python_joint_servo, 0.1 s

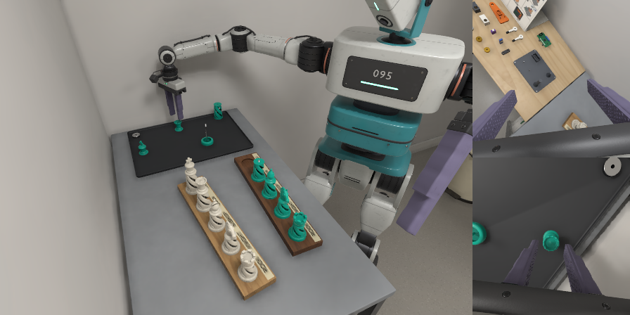R joints 89 101 -97 61 94 -83 -30, 230 -754 882, 0 0 -100, -16 -99 0, 46. L joints 116 23 -87 50 92 -81 59, 701 186 1220, 55 -14 -82, 38 -83 40, 128. Torso joints 353. Camera 1008 80 1506, -65 -44 -62, -55 84 -1
right.servo_j([1.552, 1.756, -1.692, 1.072, 1.642, -1.450, -0.528])
right.gripper.move(0.046)
left.servo_j([2.018, 0.398, -1.527, 0.873, 1.606, -1.411, 1.027])
left.gripper.move(0.128)
torso.move(0.353)

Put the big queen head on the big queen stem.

right.servo_j([1.522, 1.739, -1.766, 1.058, 1.699, -1.365, -0.535])
left.servo_j([2.018, 0.398, -1.527, 0.874, 1.607, -1.411, 1.027])
